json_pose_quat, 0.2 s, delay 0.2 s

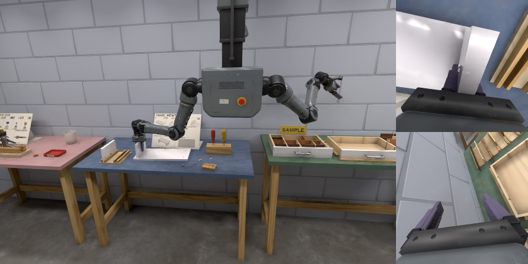R 494 -759 452, 37 -75 -55, -79 6 -61, 94. L 221 716 53, 1 0 -100, -8 100 0, 22. Base. Camera -1341 -42 748, 93 17 -32, 17 -98 -4
{"right": {"position": [0.494, -0.759, 0.452], "rotation": [0.069, 0.503, -0.723, 0.467], "gripper": 0.094}, "left": {"position": [0.221, 0.716, 0.053], "rotation": [0.004, -0.040, 0.999, -0.001], "gripper": 0.022}, "base": [0.000, 0.000, 0.000]}

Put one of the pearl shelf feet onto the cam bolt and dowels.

{"right": {"position": [0.494, -0.759, 0.453]}, "left": {"position": [0.221, 0.716, 0.050], "rotation": [0.000, -0.040, 0.999, 0.001], "gripper": 0.046}}
